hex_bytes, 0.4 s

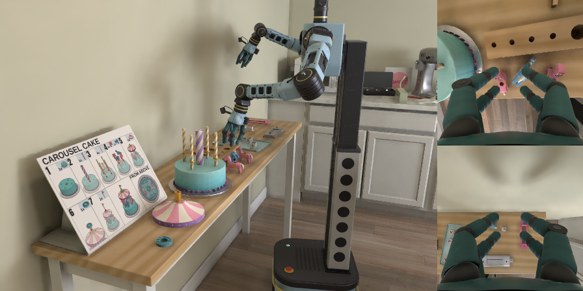R 135 240 2441, -46 86 20, 39 0 92, 34, tips 19 -25 131, 19 25 131, -19 25 131, -19 -25 131. L 52 496 1689, -27 96 0, 48 14 86, 36, tips 19 26 131, 19 -26 131, -19 -26 131, -19 26 131. Base. Camera 1483, 0 29 96, 100 0 0

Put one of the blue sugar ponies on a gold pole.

800800800800800800B128008008008008008008008008008008008007E68538377F2591A88ADB800800800800800800800800800800800800800800800
